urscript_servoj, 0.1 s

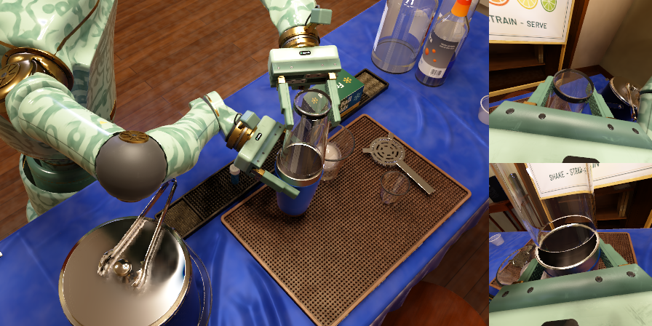R joints -49 139 47 126 56 -114 -18, 630 -282 135, 87 -41 -28, -42 -91 0, 88. L joints 128 -15 -107 46 -13 31 -68, 627 -294 302, 16 -95 -28, -99 -17 1, 63. Torso joints 145. Camera 544 -777 840, -3 59 -81, 100 6 0
servoj([-0.8513, 2.4192, 0.8264, 2.2046, 0.9848, -1.9936, -0.3098]) # right
rq_move(50) # right
servoj([2.2342, -0.2659, -1.8673, 0.7963, -0.2269, 0.5408, -1.1787]) # left
rq_move(108) # left
set_torso([0.145])

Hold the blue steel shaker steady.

servoj([-0.8509, 2.4205, 0.8275, 2.2056, 0.9879, -1.9969, -0.3093]) # right
rq_move(74) # right
servoj([2.2141, -0.2051, -1.8243, 0.9231, -0.2269, 0.4187, -1.2156]) # left
rq_move(131) # left
